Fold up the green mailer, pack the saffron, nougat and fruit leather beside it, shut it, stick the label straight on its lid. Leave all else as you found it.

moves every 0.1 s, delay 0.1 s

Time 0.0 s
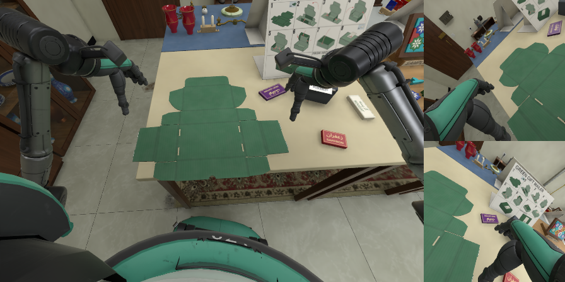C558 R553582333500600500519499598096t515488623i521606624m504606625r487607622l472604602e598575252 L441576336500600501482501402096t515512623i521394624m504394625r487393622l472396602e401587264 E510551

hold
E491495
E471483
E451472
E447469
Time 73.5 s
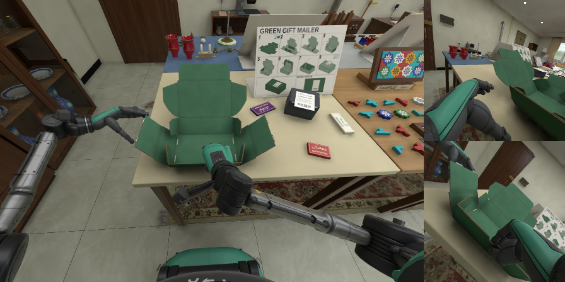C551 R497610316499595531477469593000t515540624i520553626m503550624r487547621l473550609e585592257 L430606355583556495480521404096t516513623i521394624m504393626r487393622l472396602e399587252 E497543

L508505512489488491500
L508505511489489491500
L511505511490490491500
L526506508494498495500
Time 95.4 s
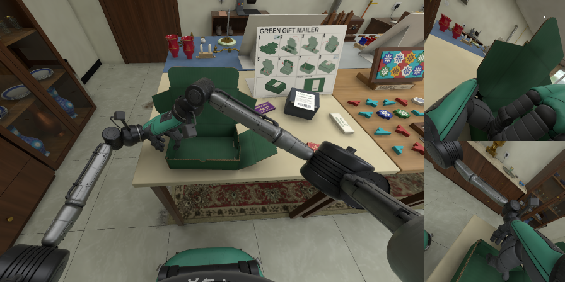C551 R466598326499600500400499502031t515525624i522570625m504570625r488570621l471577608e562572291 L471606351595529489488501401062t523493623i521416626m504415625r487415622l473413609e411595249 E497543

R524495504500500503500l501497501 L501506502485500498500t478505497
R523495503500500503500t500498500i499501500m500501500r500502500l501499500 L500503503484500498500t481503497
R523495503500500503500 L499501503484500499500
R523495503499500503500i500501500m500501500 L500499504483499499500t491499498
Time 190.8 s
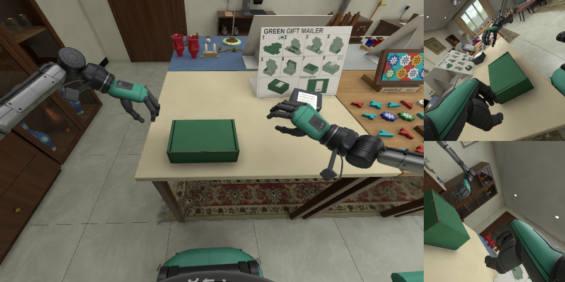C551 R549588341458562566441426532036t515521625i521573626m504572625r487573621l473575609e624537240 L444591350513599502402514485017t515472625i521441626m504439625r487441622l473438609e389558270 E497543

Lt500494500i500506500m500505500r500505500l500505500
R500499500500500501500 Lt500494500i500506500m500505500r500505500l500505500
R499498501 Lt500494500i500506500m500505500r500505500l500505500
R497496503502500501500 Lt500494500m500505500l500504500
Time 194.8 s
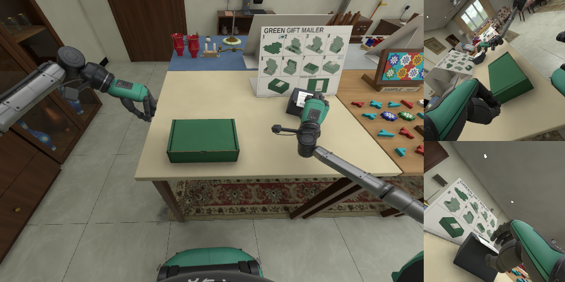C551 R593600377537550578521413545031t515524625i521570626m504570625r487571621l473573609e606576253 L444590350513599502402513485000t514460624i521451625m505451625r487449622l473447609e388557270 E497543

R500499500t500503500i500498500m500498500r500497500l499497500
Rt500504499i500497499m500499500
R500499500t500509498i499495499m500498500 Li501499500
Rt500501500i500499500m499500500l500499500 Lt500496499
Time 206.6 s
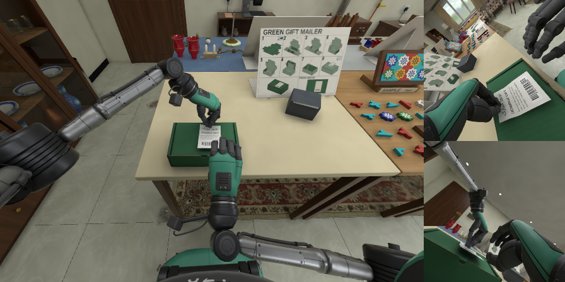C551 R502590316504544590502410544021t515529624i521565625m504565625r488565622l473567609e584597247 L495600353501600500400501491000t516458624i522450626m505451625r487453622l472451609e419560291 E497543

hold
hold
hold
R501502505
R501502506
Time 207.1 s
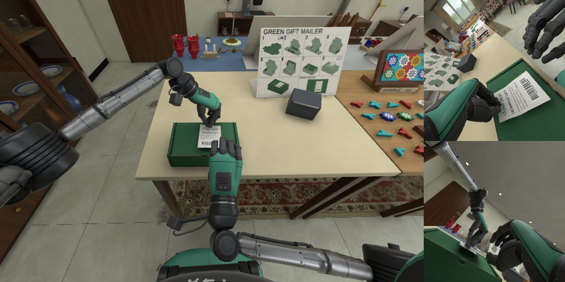C551 R502590316505544590502410544021t515529624i521565625m504565625r488565622l473567609e584597247 L495600353501600500400501491000t516458624i522449626m505451625r487453622l472451609e419560291 E497543

hold
hold
hold
R505500506498496500500 L497508502
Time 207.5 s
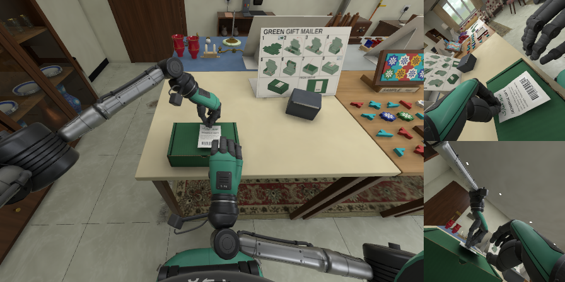C551 R502590317505544590502410543021t515529624i521565625m504565625r488565622l473567609e584597247 L495600353501600500400501491000t516458624i522449626m505451625r487453622l472451609e419560291 E497543

R510499509496491500500e525484506 L497500502t500494498
R512498509495489500500 L498497501t500497498i499504498m500498500r500497500l500497500
R511497507495489499500 L500495499t500500499i499500499m500497500r500496500l499496500
R511496506496490499500 L501494497500501500500t500506500i500492500m499491501r500489500l499490500
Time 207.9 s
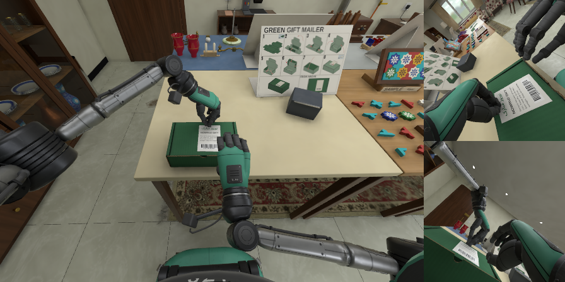C551 R507589319491550586494413550021t515529624i521565625m504565625r488565622l473567609e596589247 L495598352500600500400500491000t514460624i521451625m504449625r487449622l472448609e418559290 E497543

R511496506496490500500 L501495497t501501500i500492501m499496501r500495500l500495500
R511497507496489500500 L502496498t501505501i500491500m500493501r500492500l500493500
R512497509496489499500t500498500i500503500m500502500r500503500l500503500 L502497498t500502500i500497500m500498500r500497500l501497500
R516497511495490499500 Lt500507500i500494500m500493500r500493500l500493500
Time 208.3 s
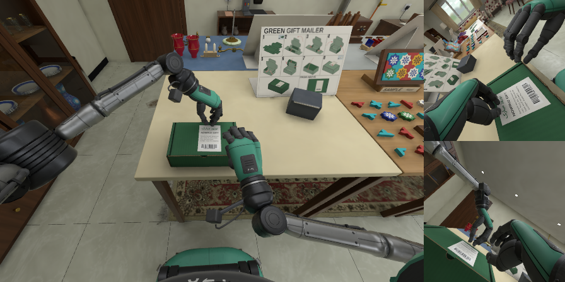C551 R510588322479555581486416553022t515528624i521565625m504565625r488566622l473568609e607577248 L496597351500600500400500492007t515464625i521442626m504442625r487441622l472440609e418559290 E497543

R520496514494490498500t500497500i500503500m500503500r500503500l500503500 L500500499t500502500i500499500m500499500r500499500l500498500
R524496517493490497500t500495500i500504500m500505500r500504500l500504500 L500501499t500506500i500494500m500494500r500494500l500494500
R526496520492490497500t500497500i500502500m500503500r500503500l500502500 Lt500502500i500498500m500498500r500498500l500498500
R527496521492490497500t500494500i500506500m500506500r500506500l500506500 L500501499t500507500i500493500m500493500r500493500l500493500
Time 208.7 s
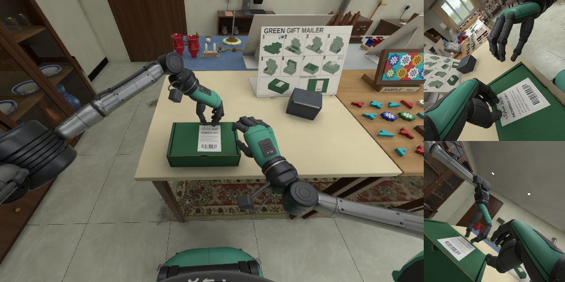C551 R521587330469565570473424559032t515523624i521570625m504570625r488571622l473573609e618559247 L496597351500600499400500492018t515469624i521437626m504436625r487436622l472434609e418559290 E497543

R527495520493491497500t500497500i500503500m500502500r500503500l500503500 L500501499t500502500i500499500m500499500r500499500l500498500
R527496518494491497500t500494500i500506500m500505500r500505500l500506500 L500501499t500506500i500494500m500494500r500494500l500494500
R527497517495490498500t500498500i500502500m500502500r500502500l500502500 L500502499t500510500i500490500m500490500r500490500l500490500
R527498516496490498500t500495500i500504500m500505500r500505500l500504500 L500511499
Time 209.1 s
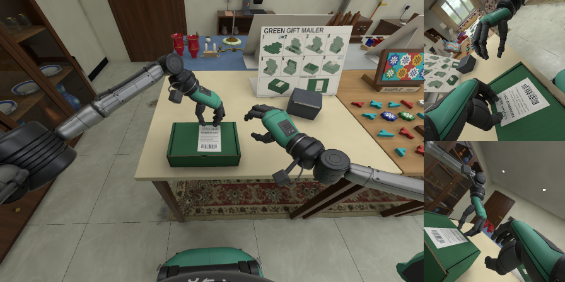C551 R533586337463572559461430561042t515518624i521576625m504575625r488576622l473578609e623545243 L496598351500600500400500492036t515479624i521427626m504427625r487427622l472425610e418559290 E497543

R525498515496491498500i500503500l500503500 L500518500
R515499509497495498500 L500514500
R505501504499498499500 L499512500500500501500i500496500m500497501
Lt501501500m500496501
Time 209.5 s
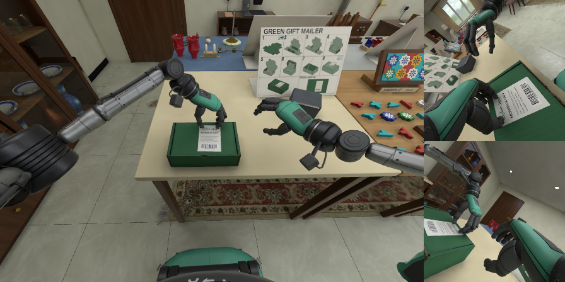C551 R538585340460574554456433560048t515515624i521578625m504579625r488579622l473581609e623541242 L496600351501600500400501492040t514482624i521427625m504426625r487424622l472422609e418561290 E497543

Re500506497 Li500495500
R501500502t500498500i500502500m500502500r500502500l500502500 Lm500496501
R506501504499498500500 L499512500i499495501m500495502
R509498508499496499500 Lt501502501i499494501
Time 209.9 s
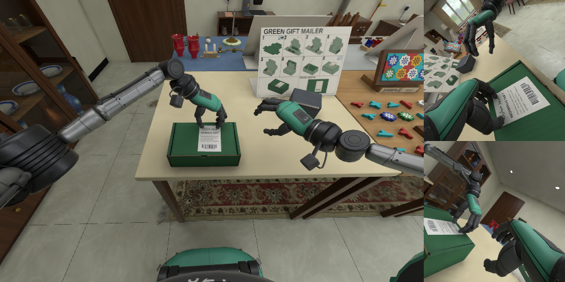C551 R540585341460575553454433559052t515514624i521580625m504580625r488581622l473583609e623543241 L496600351501600501400501492041t514482624i521426625m504426624r487424622l472422609e418561290 E497543

R509499508498494499500e499515493 Lm500494502
R510499509498495499500e495536487 Li500494501
R513503507 L499506500i500494501m500494502
R510502505499501499500 L499498500m500494502e498495501
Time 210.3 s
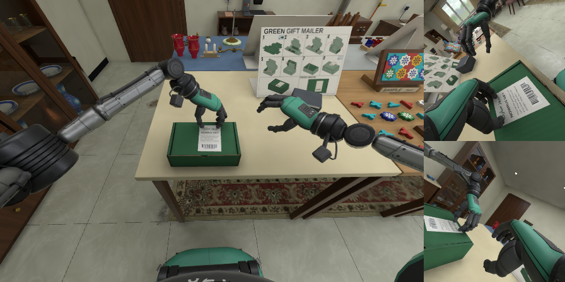C551 R543586343458577549450436558052t515513624i521580625m504580625r488581622l473583609e622553237 L496600351500600500400500492042t515482625i521425625m504425625r487424622l472422609e418560290 E497543

L500493493t501503500i500494501m500494502
L500491485t500500499i500499501
L500496480i500503500m500502500
L500502480i500504499m500504499
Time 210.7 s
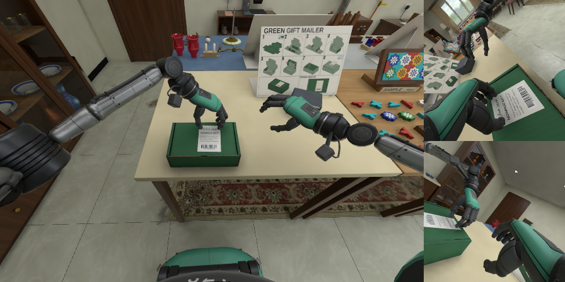C551 R544586343458577549450436559052t515513624i521580625m504580625r488581622l473583609e622553236 L496597346500600500400500492048t516483624i521421626m504420627r487423622l472422609e414560288 E497543

L500512487i500503499
L500517495m500502499
L500514500
L498511500
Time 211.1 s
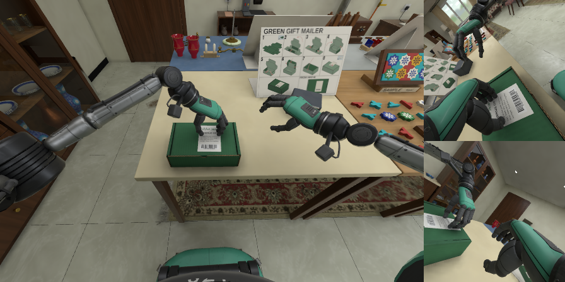C551 R544586343458577549450436558052t515513624i521580625m504580625r488581622l473583609e622553237 L497600343501600501400501492043t515483624i521424625m504425624r487424622l472422609e412562287 E497543

L498505500t499499501
L498497500
L498492494
R500499500 L499489487m500500501
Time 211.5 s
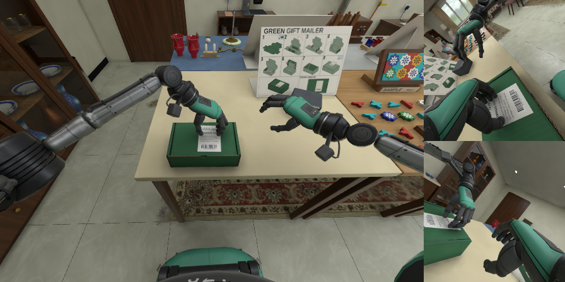C551 R544586343458577549450436559052t515513624i521580625m504580625r488581622l473583609e622552236 L496599341500600500400500492044t515482625i521423625m504424625r487424622l472422609e412561286 E497543

L500494483
L500503482
L500512488
L500517496m500500499e498504497
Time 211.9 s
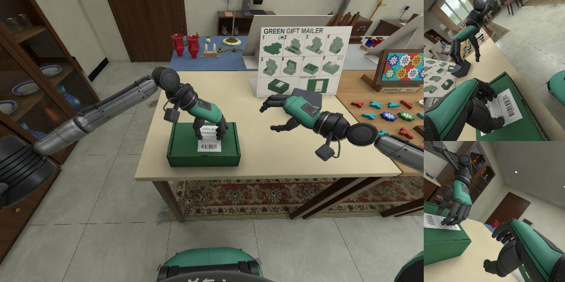C551 R544586343458577549450436558052t515513624i521580625m504580625r488581622l473583609e622553237 L496600335500600500400500492043t515482625i521423625m504424625r487424622l472422609e408563284 E497543

L500514500
hold
L498504500m500499501
L498496500
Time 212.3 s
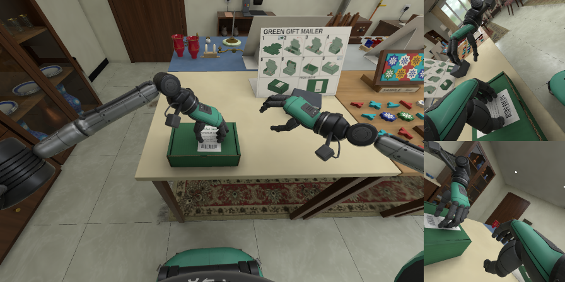C551 R544586343458577549450436558052t515513624i521580625m504580625r488581622l473583609e622553237 L496600335500600500400500492043t514482625i521423625m504424625r487423622l472422609e408563284 E497543

L499491496t501501499m500499501
L500489489
L500495484
L500503484
